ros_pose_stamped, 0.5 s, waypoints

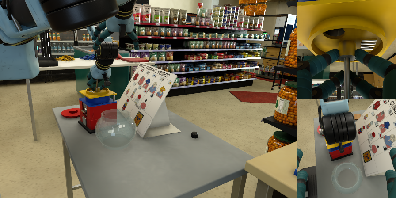R 364 -100 396, 16 73 -66, 98 -21 0, 112, tips 19 -70 129, 19 69 130, -19 69 130, -19 -70 129. L 363 143 195, -2 65 -76, -100 -3 0, 17, tips 19 17 129, 19 -16 130, -19 -5 130, -19 4 130. Base. Camera 81 -807 432, 49 82 -30, 87 -50 3
right_pose: {position: {x: 0.3642, y: -0.1000, z: 0.3959}, orientation: {x: -0.710, y: -0.572, z: -0.321, w: 0.258}}
right_gripper: {position: 0.1117}
right_thumb: {thumb_x: 0.0188, thumb_y: -0.0695, thumb_z: 0.1288}
right_index: {index_x: 0.0186, index_y: 0.0692, index_z: 0.1296}
right_middle: {middle_x: -0.0186, middle_y: 0.0694, middle_z: 0.1295}
right_ring: {ring_x: -0.0186, ring_y: -0.0699, ring_z: 0.1292}
left_pose: {position: {x: 0.3635, y: 0.1435, z: 0.1946}, orientation: {x: -0.672, y: 0.654, z: 0.251, w: 0.241}}
left_gripper: {position: 0.0170}
left_thumb: {thumb_x: 0.0192, thumb_y: 0.0173, thumb_z: 0.1293}
left_index: {index_x: 0.0186, index_y: -0.0159, index_z: 0.1303}
left_middle: {middle_x: -0.0186, middle_y: -0.0052, middle_z: 0.1302}
left_ring: {ring_x: -0.0186, ring_y: 0.0039, ring_z: 0.1301}
base: {forward: 0.0000, left: 0.0000, turn_left: 0.000}

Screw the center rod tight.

right_pose: {position: {x: 0.3643, y: -0.0994, z: 0.3959}, orientation: {x: -0.710, y: -0.572, z: -0.320, w: 0.258}}
right_index: {index_x: 0.0186, index_y: 0.0692, index_z: 0.1297}
left_pose: {position: {x: 0.3714, y: 0.1433, z: 0.1953}, orientation: {x: -0.418, y: 0.839, z: 0.156, w: 0.313}}
left_gripper: {position: 0.0020}
left_thumb: {thumb_x: 0.0187, thumb_y: -0.0086, thumb_z: 0.1157}
left_index: {index_x: 0.0186, index_y: 0.0233, index_z: 0.1035}
left_middle: {middle_x: -0.0186, middle_y: 0.0318, middle_z: 0.0992}
left_ring: {ring_x: -0.0186, ring_y: -0.0338, ring_z: 0.0990}
base: {forward: 0.0001, left: 0.0001, turn_left: 0.000}
